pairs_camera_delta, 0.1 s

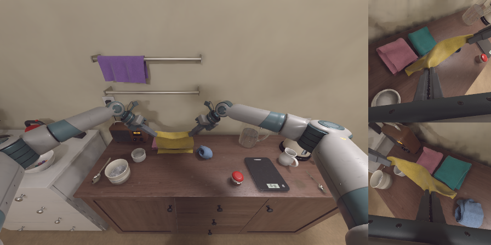R 43 72 745, -58 54 61, 77 11 63, 3. L -180 73 745, 58 53 61, 77 -11 -63, 3. Base. Head 0 35. Camera 800, 0 -82 -58

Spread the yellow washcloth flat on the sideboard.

R: position x=+2 y=+30 z=-5 rotation rx=-1.6 ry=+0.0 rz=+0.0 grip=+1 | L: position x=+0 y=+30 z=-6 rotation rx=-1.6 ry=+0.0 rz=+0.0 grip=+1 | base forward=+0 left=+0 turn_left=+0.0 | head pan=-0.1 tilt=+0.0
